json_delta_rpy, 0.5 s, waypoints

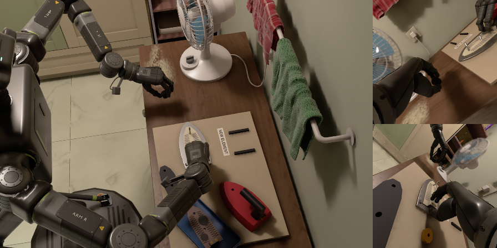R 519 -63 42, 17 31 -93, -1 95 32, 19, tips 14 31 123, 24 64 125, 6 65 125, -10 41 58, -22 41 52. L 455 214 73, 36 -8 -93, -90 21 -37, 20, tips 15 -29 124, 23 -62 126, 6 -65 126, -10 -41 64, -21 -39 58. Camera 422 -836 1343, 6 58 -82, 98 -19 -6

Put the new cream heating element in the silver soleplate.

{"right": {"position": {"x": -0.3, "y": 0.1, "z": 14.0}, "rotation": {"roll": -0.4, "pitch": -0.2, "yaw": 0.0}, "grip": 0.33, "thumb": {"thumb_x": 2.1, "thumb_y": -10.6, "thumb_z": 0.9}, "index": {"index_x": 0.0, "index_y": 2.9, "index_z": 0.0}, "middle": {"middle_x": 0.0, "middle_y": 2.1, "middle_z": 0.2}, "ring": {"ring_x": 0.0, "ring_y": -1.2, "ring_z": 6.9}, "little": {"little_x": 0.6, "little_y": -1.4, "little_z": 5.8}}, "left": {"position": {"x": 0.1, "y": 0.3, "z": 0.0}, "grip": 0.17, "thumb": {"thumb_x": 0.1, "thumb_y": -2.8, "thumb_z": -0.6}, "index": {"index_x": -0.2, "index_y": 1.1, "index_z": -0.3}, "middle": {"middle_x": 0.0, "middle_y": 3.0, "middle_z": -1.5}, "ring": {"ring_x": 0.0, "ring_y": -0.1, "ring_z": 0.1}, "little": {"little_x": 0.3, "little_y": 0.0, "little_z": 0.1}}}
